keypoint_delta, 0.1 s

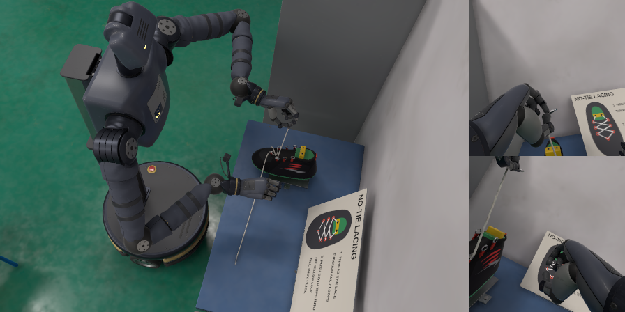R 199 1480 690, 73 68 6, 68 -72 -18, 4, tips 17 33 106, 18 61 108, 7 43 74, -10 40 66, -22 40 59. L 241 1319 851, 50 61 -62, -78 63 -2, 0, tips 18 -37 106, 19 -53 108, 7 -44 67, -10 -42 60, -22 -41 54. Base. Camera 1637, 3 87 49, 100 -4 0

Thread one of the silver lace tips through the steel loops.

R520492508476519507487516508t500500500i500500500m500500500r500500500l500500500 L507471528509497505508496505t500497499i500502498m500500499r500500500l500500500 B500500500
